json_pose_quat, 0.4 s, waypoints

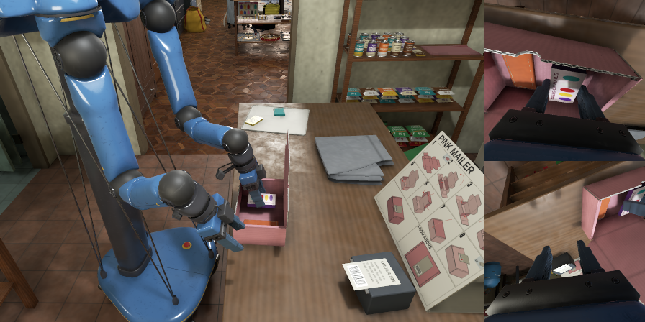R 488 -350 946, 49 28 -82, -14 96 24, 50. L 495 -83 852, 33 5 -94, -14 99 0, 54. Base. Camera 648 -916 1571, -20 80 -56, 97 23 -2
{"right": {"position": [0.488, -0.350, 0.946], "rotation": [0.263, -0.038, 0.954, 0.135], "gripper": 0.050}, "left": {"position": [0.495, -0.083, 0.852], "rotation": [0.171, -0.068, 0.983, 0.013], "gripper": 0.054}, "base": [0.000, 0.000, 0.000]}

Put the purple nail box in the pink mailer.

{"left": {"position": [0.495, -0.082, 0.825], "rotation": [0.171, -0.068, 0.983, 0.012], "gripper": 0.068}}
